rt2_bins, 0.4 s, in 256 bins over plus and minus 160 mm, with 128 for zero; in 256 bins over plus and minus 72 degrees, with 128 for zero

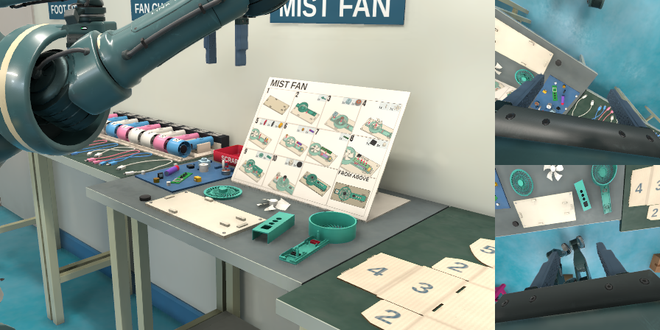R 394 -300 368, 0 0 -100, -25 -97 0, 64. L 473 87 312, 0 0 -100, 0 100 0, 110. Base. Camera -514 -789 452, 86 42 -27, 44 -90 0

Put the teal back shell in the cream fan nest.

0 154 60 121 128 128 104 222 128 128 128 128 128 128 0 128 128 128
